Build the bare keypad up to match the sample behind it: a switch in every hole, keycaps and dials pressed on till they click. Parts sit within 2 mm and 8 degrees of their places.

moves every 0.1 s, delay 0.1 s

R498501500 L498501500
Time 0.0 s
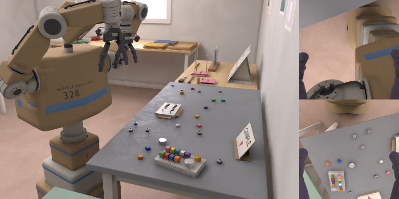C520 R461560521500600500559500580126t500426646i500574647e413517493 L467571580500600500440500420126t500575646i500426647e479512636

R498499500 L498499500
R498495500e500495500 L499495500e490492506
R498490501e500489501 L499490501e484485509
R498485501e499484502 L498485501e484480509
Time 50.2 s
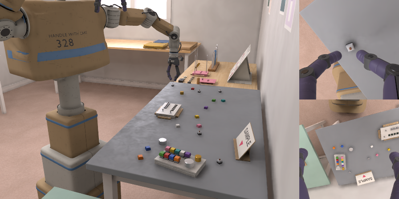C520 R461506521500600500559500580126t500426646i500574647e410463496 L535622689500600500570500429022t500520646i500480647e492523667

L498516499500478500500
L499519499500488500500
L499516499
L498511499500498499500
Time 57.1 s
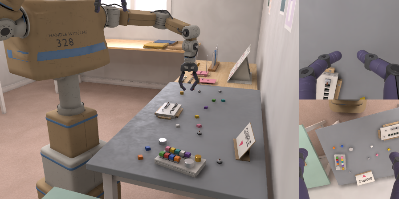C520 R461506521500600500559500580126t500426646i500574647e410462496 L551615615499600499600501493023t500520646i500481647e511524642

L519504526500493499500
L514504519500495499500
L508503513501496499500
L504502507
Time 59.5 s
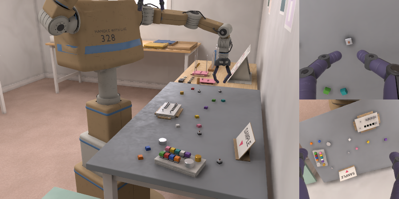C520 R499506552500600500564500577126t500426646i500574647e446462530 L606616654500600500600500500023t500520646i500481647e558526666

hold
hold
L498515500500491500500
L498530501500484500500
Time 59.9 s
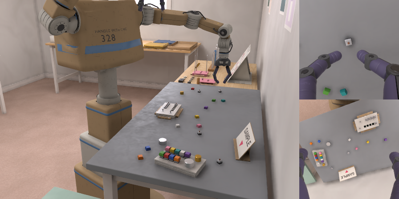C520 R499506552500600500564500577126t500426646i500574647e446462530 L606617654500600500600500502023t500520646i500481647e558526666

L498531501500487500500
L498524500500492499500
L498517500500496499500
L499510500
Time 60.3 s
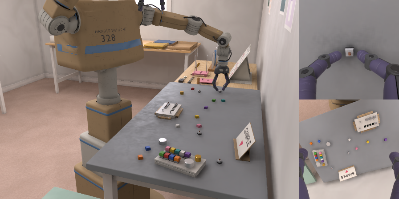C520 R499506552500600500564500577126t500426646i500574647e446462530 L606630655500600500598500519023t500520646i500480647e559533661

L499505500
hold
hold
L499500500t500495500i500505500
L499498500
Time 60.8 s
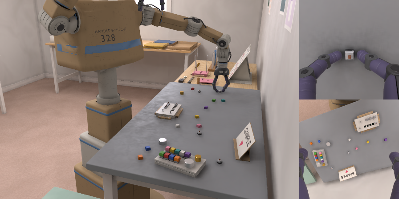C520 R499506552500600500564500577126t500426646i500574647e446462530 L606631655500600500598500520023t500520646i500481646e559535660

Lt500495500
Lt500495500i500505500
L498499500t500496500i500505500
Lt500499500i500501500
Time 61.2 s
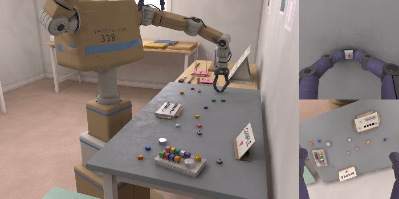C520 R499506552500600500564500577126t500426646i500574647e446462530 L606631655500600500598500520012t500515646i500485647e559535660

Lt500497499i500505498
L498499500
R498501500 L498494500t500496499i500506498
L497488499t500496498
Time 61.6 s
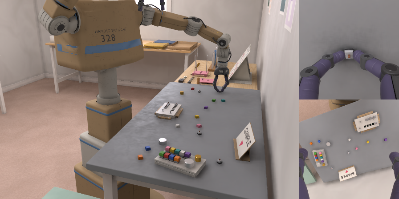C520 R499506552500600500564500577126t500426646i500574647e446462530 L606630655500600500598500519011t500514646i500487647e559534660

L492478494500501500500
L486470487500502500500
L476473479500504500500
L468482472500506501500
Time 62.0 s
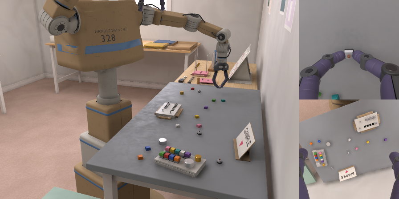C520 R499506552500600500564500577126t500426646i500574647e446462530 L603621652501600500598499518010t500513646i500487647e557528668

L461488465500508501500
L457490461500509501500
L455495460500509501500
L456499460499508501500
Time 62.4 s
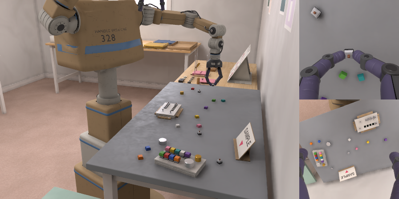C520 R499506552500600500564500577126t500426646i500574647e446462530 L588615638501600501600499507010t500513646i500487647e555526673

L455501459499508501500e507497484
L455501459500509501500e510495475
L457500460500509501500e511494469
L455501459500509501500e511493463
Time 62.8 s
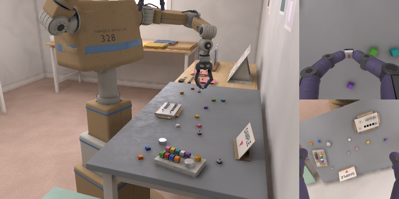C520 R499506552500600500564500577126t500426646i500574647e446462530 L570615620501600500600499495010t500513646i500487647e558525667

L457501461500508501500e510490457
L457500462500508501500e507494454
L457500461500509501500e503495448
L458501461500509501500e499496446
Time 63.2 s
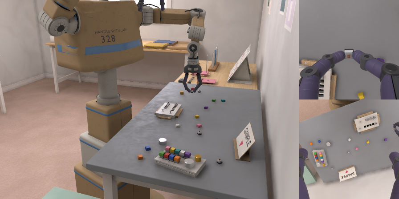C520 R499506552500600500564500577126t500426646i500574647e446463530 L551615603501600500598499482010t500513646i500487647e562522648

L460502463500508500500e495501448
L465503469500506500500e492506456
L471503475499505501500e491505465
L479504482499504501500e492498473
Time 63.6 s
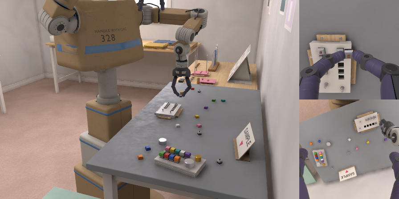C520 R499506552500600500564500577126t500426646i500574647e446462530 L535615587501600501596500470010t500513646i500487647e561522626

L487504490e494495482
L492503494500502500500e496498489
Le498500495
hold
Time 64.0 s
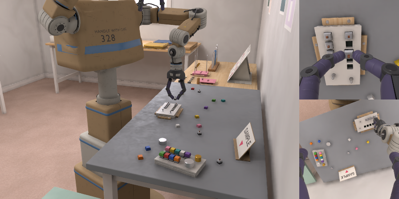C520 R499506552500600500564500577126t500426646i500574647e446462530 L529617582500600500594500466010t500513646i500487647e558521617

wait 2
L499501500
hold
L499501501
L500501501
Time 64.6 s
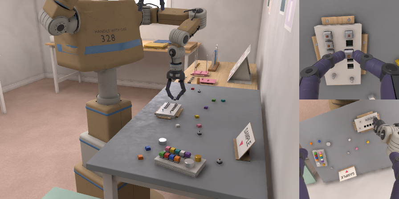C520 R499506552500600500564500577126t500426646i500574647e446462530 L529617581500600500594500466010t500513646i500487647e558522617

hold
hold
hold
L499507501
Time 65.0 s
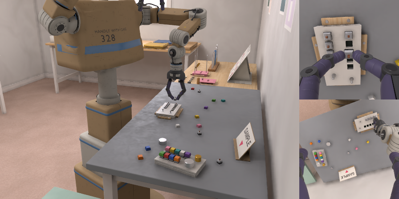C520 R499506552500600500564500577126t500426646i500574647e446462530 L529617582500600500594500466010t500513646i500487647e558522617

L499513501
L499515500
L499514500
L499513501
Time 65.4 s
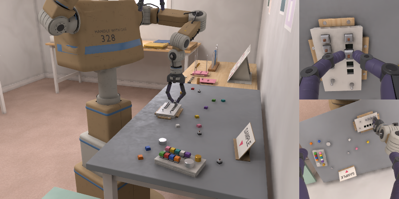C520 R499506552500600500564500577126t500426646i500574647e446462530 L529622582500600500594500466010t500513646i500487647e558525617

L499511501
L499508500t500497499i500507497
L498507500
hold
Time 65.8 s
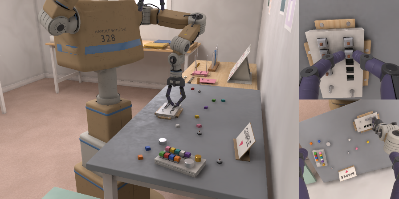C520 R499506552500600500564500577126t500426646i500574647e446462530 L529626582500600500594500466010t500513646i500487647e557528617

hold
hold
L499502500500499500500t500498500i500503499
L499500500t500499500i500500501
L499498500t500502500i500498500
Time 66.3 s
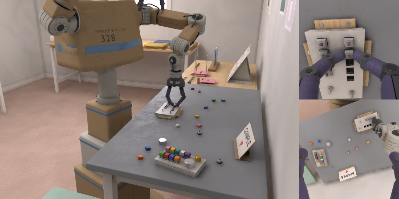C520 R499506552500600500564500577126t500426646i500574647e446462530 L529626582500600500594500467010t500514646i500487646e557529617

L499495500t500504500i500496500
L499490500t500505499i500496499
L499485502t500504500
L503483508500501500500i500497500
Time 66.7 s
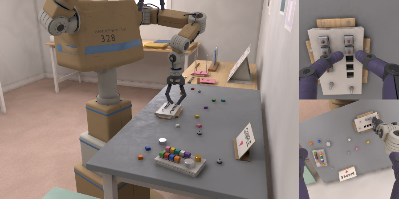C520 R499506552500600500564500577126t500426646i500574647e446462530 L529623582500600500594500467019t500518646i500483646e557527617

L509484516500503500500
L516486528500504500500e511483533
L522489538500505500500
L527493546500506500500
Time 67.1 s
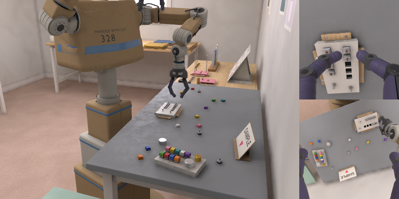C520 R499506552500600500564500577126t500426646i500574647e446462530 L534616591500600500593500463022t500520646i500481646e560521625

L530498551501507500500
L530501551501507500500
L531501551501507500500
L531501553501507500500
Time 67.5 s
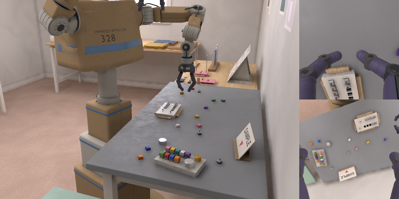C520 R499506552500600500564500577126t500426646i500574647e446463530 L547615612500600500588500453022t500520646i500481646e562518652

L531500552500507499500e481498557
L530500551500507499500e478499549
L530501551500507500500
L527504546501506499500
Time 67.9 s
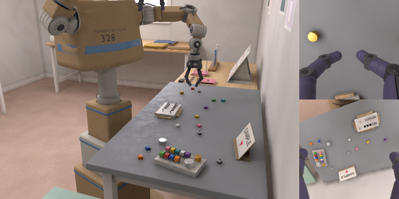C520 R499506552500600500564500577126t500426646i500574647e446462530 L561615635500600499583500445022t500520646i500481646e554518678

L524506541501506499500
L519508532501505499500
L513509523500503499500
L508508515500502499500
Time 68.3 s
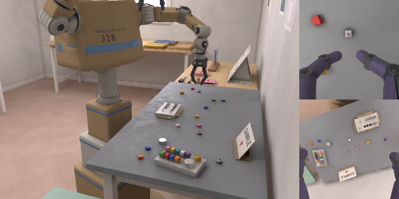C520 R499506552500600500564500577126t500426646i500574647e446462530 L571618651500600500579500438022t500520646i500481646e546520689

L504507509
L501504503
hold
hold
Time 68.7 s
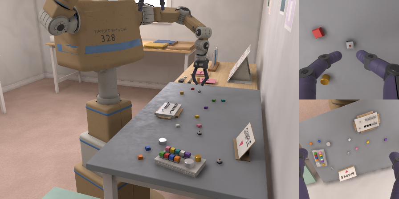C520 R499506552500600500564500577126t500426646i500574647e446462530 L573620655500600500578500437022t500520646i500481646e545521690

hold
L499500500
L499505500
L499515499500501500500
L499521498
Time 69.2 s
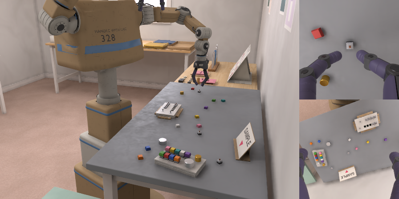C520 R499506552500600500564500577126t500426646i500574647e446462530 L573621655500600500578500437022t500520646i500481646e545521690

L499522499500501500500
L499519500
L499514500
L499508500
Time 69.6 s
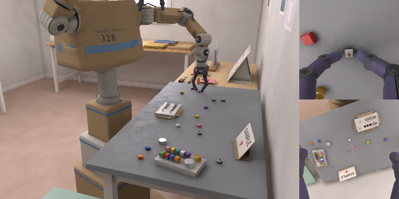C520 R499506552500600500564500577126t500426646i500574647e446462530 L573630654499600500577500436022t500520646i500481646e549523685

hold
hold
L499500500t500496500i500504500
L499498500
Lt500496500i500504500
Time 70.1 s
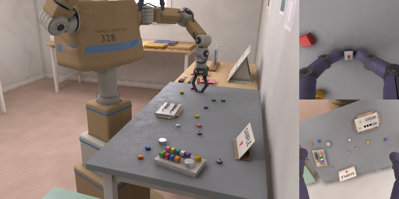C520 R499506552500600500564500577126t500426646i500574647e446462530 L573631654500600500577500436021t500519646i500481646e549523685

Lt500496500i500504500
Lt500496500i500504500
Lt500496500i500504500
Lt500498499i500504498
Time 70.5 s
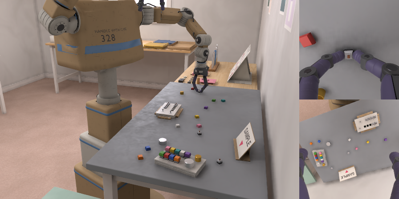C520 R499506552500600500564500577126t500426646i500574647e446462530 L574631654500600500577500436011t500513646i500485647e549523685

L498499500i500505498
L498494500t500496499i500507498
L498488499500499500500i500505499
L494478492500498500500
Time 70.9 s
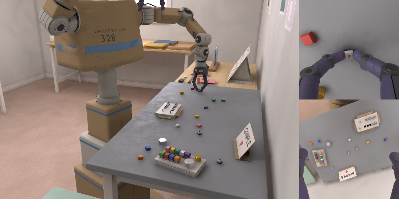C520 R499506552500600500564500577126t500426646i500574647e446462530 L573629654500600500577500436010t500513646i500487647e548523685

L488471483500498500500
L481473470501497500500
L475482460501495500500
L470488451500494500500
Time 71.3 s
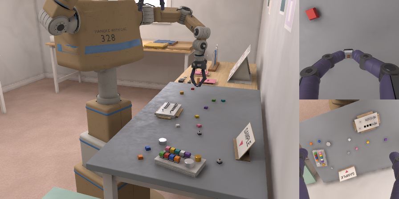C520 R499506552500600500564500577126t500426646i500574647e446462530 L568618645501600500580500440010t500513646i500486647e548521687

L467491447500493501500
L465495445500493501500
L466499445500493500500
L466500445500493500500
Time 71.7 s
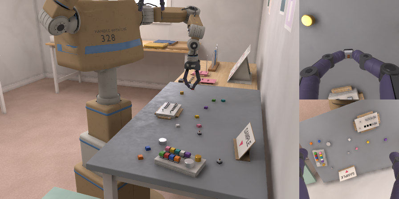C520 R499506552500600500564500577126t500426646i500574647e446462530 L554615622501600500585500448010t500513646i500486647e557520671

L465500445500492501500
L465500445499492501500
L465501446499493500500e498498431
L468502451499494500500e492494435
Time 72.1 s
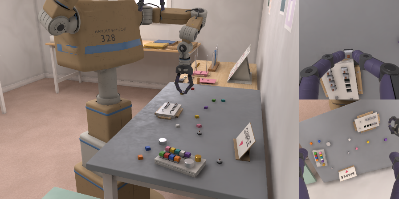C520 R499506552500600500564500577126t500426646i500574647e447462530 L540615598500600500591500458010t500513646i500486647e562522642

L472502456500494500500
L478503465500495500500
L484504476499497500500
L490504485499498500500
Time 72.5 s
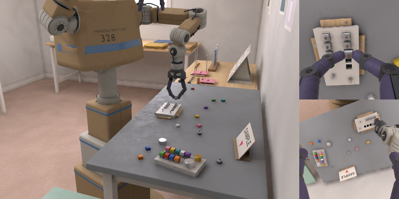C520 R499506552500600500564500577126t500426646i500574647e446462530 L529616581500600501594500465010t500513646i500486647e558521618

L494503491
L497502496
hold
L499501501
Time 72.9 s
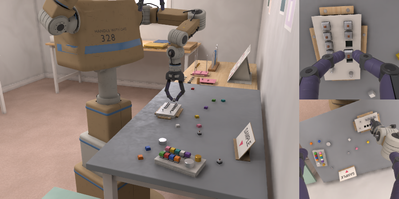C520 R499506552500600500564500577126t500426646i500574647e446462530 L527617577500600500594500466010t500513646i500486647e556523613

hold
hold
hold
L499507500500501500500
L500513500
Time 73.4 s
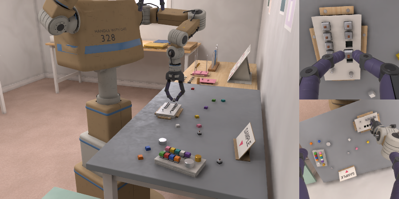C520 R499506552500600500564500577126t500426646i500574647e446462530 L527617577500600500594500466010t500513646i500486647e556523613

L500515500500501500500
L499515500
L499513500
L499510500
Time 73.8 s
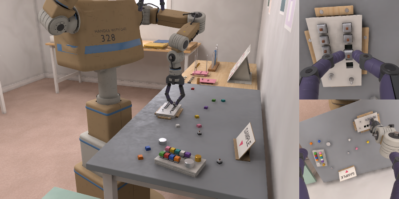C520 R499506552500600500564500577126t500426646i500574647e446462530 L528622577500600501594500465010t500513646i500486647e556527613

L499508501
L499507501
L499505500
hold
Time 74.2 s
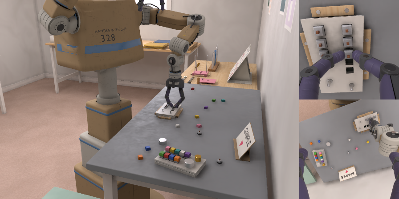C520 R499506552500600500564500577126t500426646i500574647e446462530 L528626577500600500594500465010t500513646i500486647e555529613

hold
Rt500512500i500488500 L499502500t500498499i500503499
L499501500t500501500i500501500
Rt500510499i500490499 L499498500t500502500i500498500
Rt500507499i500490499 L499495500t500504500i500495500
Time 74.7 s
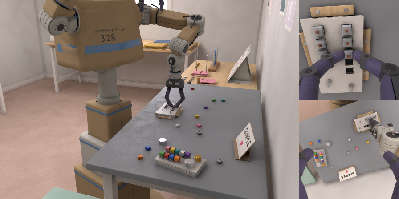C520 R499506552500600500564500577109t500437646i500562647e447462530 L528626577500600500594500465011t500514646i500486647e555529613

Rt500506500i500489500 L499490500t500511500i500489500
Rt500506500i500488500 L500484501i500491500
Rt500506500i500488500 L503474506i500495500
Rt500507500i500488500 L508466512e509471516
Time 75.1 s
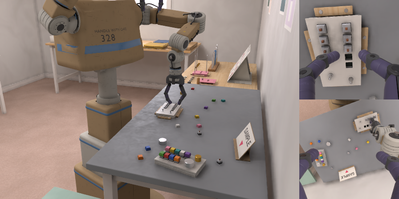C520 R499506552500600500564500577088t500445646i500550647e446462530 L528620577500600500594500465031t500524647i500476647e556526613

Rt500508500i500488500 L515462520e510459524
Rt500508500i500488500 L521461527e510458535
Rt500508500i500488500 L525462532t500499500
Rt500508500i500488500 L528461535e504465551
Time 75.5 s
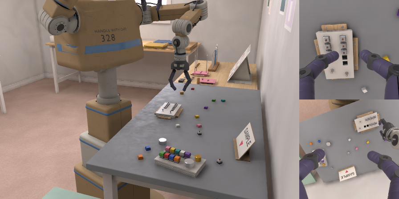C520 R499506552500600500564500577064t500454646i500535647e446462530 L536604587501600500594499465032t500525647i500476647e560511624

Rt500509500i500488500 L527456534e498464552
Rt500512500i500489500 L523455530e493466547
Rt500512500i500495500 L518463523e490471534
Rt500512500i500496500 L512475516
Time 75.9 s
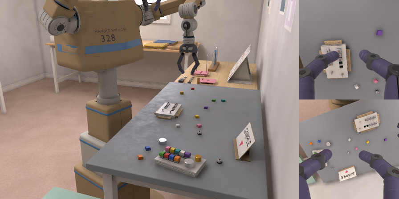C520 R499506552500600500564500577038t500467646i500522647e446462530 L547585600500600499594499465031t500524647i500476647e559497646

R498504499t500506500 L508487510
R498506500t500506498i500487496 L504494507
Rt500504500i500499500e498499503 L501499503
R498502500t500508498i500490497
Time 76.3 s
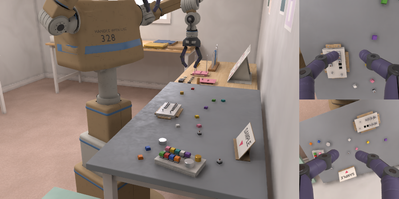C520 R499508552500600500564500577021t500477645i500515645e447462530 L550580605500600500594500465031t500524647i500476647e557492654

Rt500516494i500481491 L499500500
Rt500500501i500505501
Ri500512504
hold
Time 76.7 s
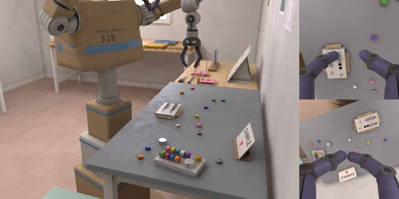C520 R499508552500600500564500577007t500485644i500509643e446462531 L550580605500600500594500465031t500524647i500476647e557492654

R497501500
hold
hold
R498501500
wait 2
R498501500501501500500
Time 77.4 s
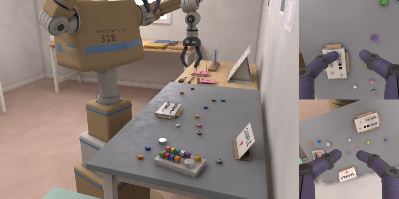C520 R499508552500600500564500577023t500480646i500519647e446462531 L550580605500600500594500465031t500524647i500476647e557492654

R498501501503504501500
R499501502508511502500
R500500503514520504500
R502499503519528506500e496500477
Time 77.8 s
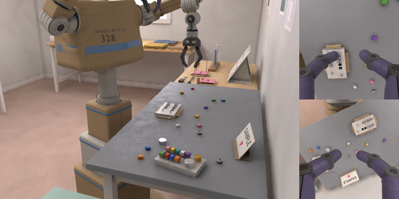C520 R499508553498600509573496568023t500480646i500519647e446462529 L550580605500600500594500465031t500524647i500476647e557492654

R507498502523536508500
R513496498526544511500
R520495491530551515500e490507458
R527497481532556519500e485510453
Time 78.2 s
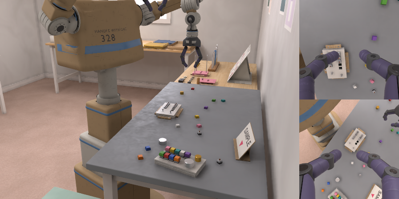C520 R504506554499590544599495514023t500480646i500519647e444463517 L550580605500600500594500465031t500524647i500476647e557492654

R533503467533562523500
R536512451533566528500
R534527434533568532500e476525448
R526545420531568535500e471529449
